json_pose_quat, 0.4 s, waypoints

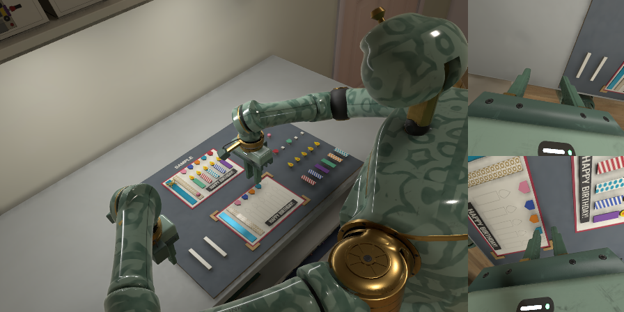R 481 -124 40, 0 0 -100, 96 -27 0, 22. L 494 270 109, 0 0 -100, -26 -96 0, 60. Base. Camera 35 591 893, 43 -60 -67, -85 -51 -8
{"right": {"position": [0.481, -0.124, 0.040], "rotation": [0.001, 0.796, 0.605, 0.000], "gripper": 0.022}, "left": {"position": [0.494, 0.270, 0.109], "rotation": [0.002, 0.991, -0.133, 0.000], "gripper": 0.060}, "base": [0.000, 0.000, 0.000]}

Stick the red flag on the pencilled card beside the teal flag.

{"right": {"position": [0.483, -0.227, 0.046], "rotation": [0.003, 0.796, 0.605, 0.000], "gripper": 0.028}}
